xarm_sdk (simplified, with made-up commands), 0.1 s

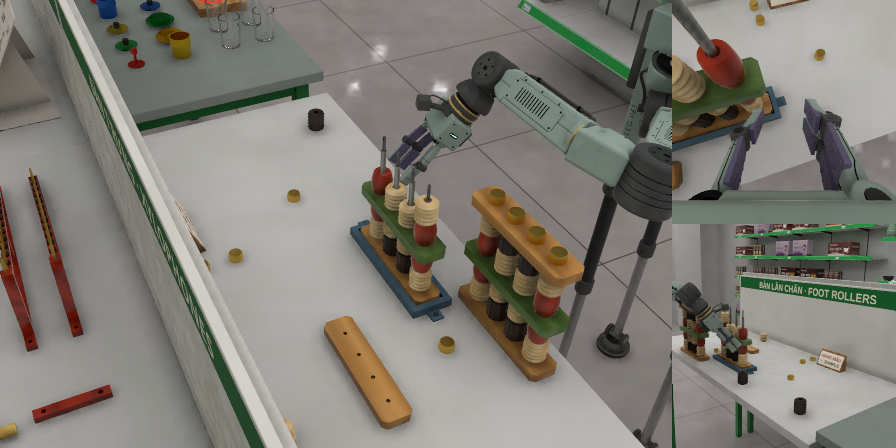R 646 -277 134, 56 -31 -77, -49 -87 0, 51. Base. Camera 1487 627 1021, -46 -61 -64, -80 60 0
arm.set_servo_cartesian([645.7, -276.5, 133.7, -179.6, -39.8, -29.5])
arm.set_gripper_position(358)
base.move(0.0, 0.0, 0.0)

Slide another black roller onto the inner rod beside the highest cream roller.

arm.set_servo_cartesian([630.8, -318.5, 108.8, -180.3, -39.8, -35.5])
arm.set_gripper_position(372)
base.move(0.1, 0.0, 0.0)
